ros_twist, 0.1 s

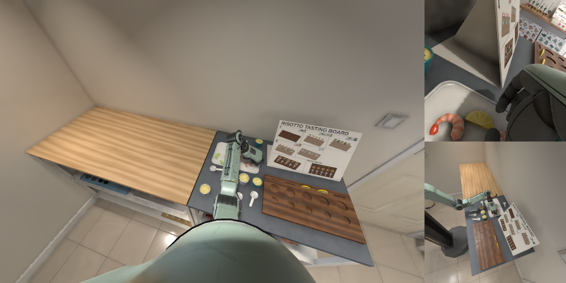R 697 -89 25, 17 -3 -99, -3 -100 3, 16, tips 22 32 129, 23 80 130, 8 52 90, -14 48 80. Base. Camera 107 21 787, 66 18 -73, 26 -96 0

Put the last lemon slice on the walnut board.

twist: {linear: {x: 0.089, y: -0.045, z: -0.043}, angular: {x: 0.02, y: -0.09, z: 0.61}}
gripper: {position: 0.016}
thumb: {thumb_x: 0.000, thumb_y: 0.000, thumb_z: 0.000}
index: {index_x: 0.000, index_y: 0.000, index_z: 0.000}
middle: {middle_x: 0.000, middle_y: 0.000, middle_z: 0.000}
ring: {ring_x: 0.000, ring_y: 0.000, ring_z: 0.000}
cmd_vel: {linear: {x: 0.000, y: 0.000}, angular: {z: 0.00}}
